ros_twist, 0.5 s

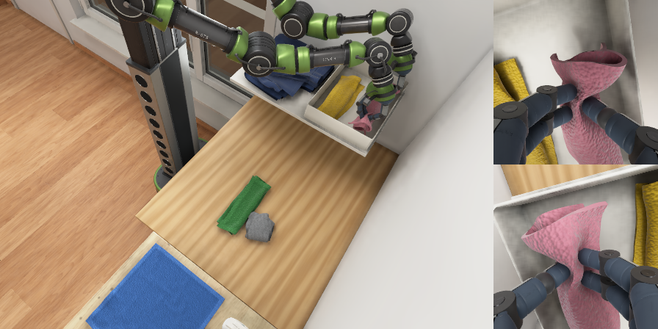R 750 80 419, 0 -1 -100, -97 25 0, 7, tips 0 -13 145, 12 11 146, -12 11 146. L 765 247 422, 0 0 -100, 89 -46 0, 6, tips 0 15 146, 12 -7 147, -12 -9 147. Base. Camera 704 -767 1241, -22 47 -85, 87 50 5

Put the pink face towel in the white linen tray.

right_twist: {linear: {x: 0.002, y: -0.001, z: -0.058}, angular: {x: 0.00, y: 0.00, z: 0.00}}
right_gripper: {position: 0.000}
right_thumb: {thumb_x: 0.000, thumb_y: 0.000, thumb_z: 0.000}
right_index: {index_x: 0.000, index_y: 0.000, index_z: 0.000}
right_middle: {middle_x: 0.000, middle_y: 0.000, middle_z: 0.000}
left_twist: {linear: {x: 0.002, y: -0.001, z: -0.057}, angular: {x: 0.00, y: 0.00, z: 0.00}}
left_gripper: {position: 0.000}
left_thumb: {thumb_x: 0.000, thumb_y: 0.000, thumb_z: 0.000}
left_index: {index_x: 0.000, index_y: 0.000, index_z: 0.000}
left_middle: {middle_x: 0.000, middle_y: 0.000, middle_z: 0.000}
cmd_vel: {linear: {x: 0.000, y: 0.000}, angular: {z: 0.000}}
